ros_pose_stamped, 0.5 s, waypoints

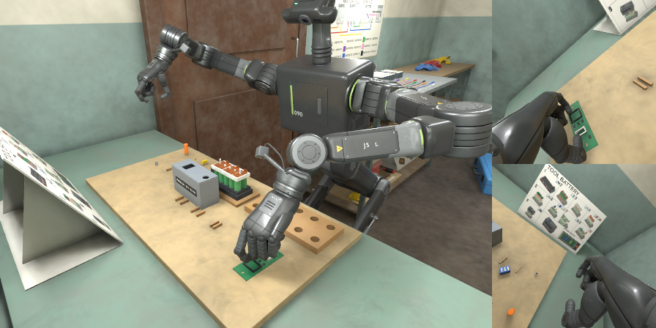R 485 -356 211, 0 0 -100, 100 -2 0, 28, tips 16 17 107, 16 77 108, 6 44 74, -10 40 66, -22 40 59. L 606 274 37, -4 0 -100, -100 3 4, 27, tips 16 -18 107, 16 -76 108, 6 -44 74, -10 -40 66, -22 -39 59. Base. Camera 952 608 468, -61 -67 -43, -74 68 -1
right_pose: {position: {x: 0.4853, y: -0.3555, z: 0.2110}, orientation: {x: 0.715, y: 0.699, z: 0.000, w: 0.000}}
right_gripper: {position: 0.0283}
right_thumb: {thumb_x: 0.0161, thumb_y: 0.0169, thumb_z: 0.1069}
right_index: {index_x: 0.0164, index_y: 0.0766, index_z: 0.1079}
right_middle: {middle_x: 0.0061, middle_y: 0.0437, middle_z: 0.0741}
right_ring: {ring_x: -0.0099, ring_y: 0.0404, ring_z: 0.0659}
right_little: {little_x: -0.0215, little_y: 0.0395, little_z: 0.0594}
left_pose: {position: {x: 0.6060, y: 0.2744, z: 0.0366}, orientation: {x: 0.697, y: -0.717, z: -0.015, w: 0.016}}
left_gripper: {position: 0.0268}
left_thumb: {thumb_x: 0.0164, thumb_y: -0.0180, thumb_z: 0.1069}
left_index: {index_x: 0.0161, index_y: -0.0757, index_z: 0.1081}
left_middle: {middle_x: 0.0064, middle_y: -0.0440, middle_z: 0.0744}
left_ring: {ring_x: -0.0097, ring_y: -0.0399, ring_z: 0.0661}
left_little: {little_x: -0.0216, little_y: -0.0390, little_z: 0.0594}
base: {forward: 0.0000, left: 0.0000, turn_left: 0.000}

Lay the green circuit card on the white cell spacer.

right_pose: {position: {x: 0.4854, y: -0.3552, z: 0.2111}, orientation: {x: 0.715, y: 0.699, z: 0.000, w: 0.000}}
right_gripper: {position: 0.0287}
right_thumb: {thumb_x: 0.0155, thumb_y: 0.0172, thumb_z: 0.1069}
right_index: {index_x: 0.0164, index_y: 0.0767, index_z: 0.1078}
right_middle: {middle_x: 0.0061, middle_y: 0.0437, middle_z: 0.0737}
right_ring: {ring_x: -0.0099, ring_y: 0.0405, ring_z: 0.0654}
right_little: {little_x: -0.0213, little_y: 0.0395, little_z: 0.0594}
left_pose: {position: {x: 0.6060, y: 0.2743, z: 0.0187}, orientation: {x: 0.697, y: -0.717, z: -0.014, w: 0.013}}
left_gripper: {position: 0.0263}
left_thumb: {thumb_x: 0.0164, thumb_y: -0.0195, thumb_z: 0.1069}
left_index: {index_x: 0.0162, index_y: -0.0742, index_z: 0.1078}
left_middle: {middle_x: 0.0064, middle_y: -0.0440, middle_z: 0.0745}
left_ring: {ring_x: -0.0097, ring_y: -0.0400, ring_z: 0.0656}
left_little: {little_x: -0.0210, little_y: -0.0397, little_z: 0.0586}
base: {forward: -0.0001, left: 0.0000, turn_left: 0.000}
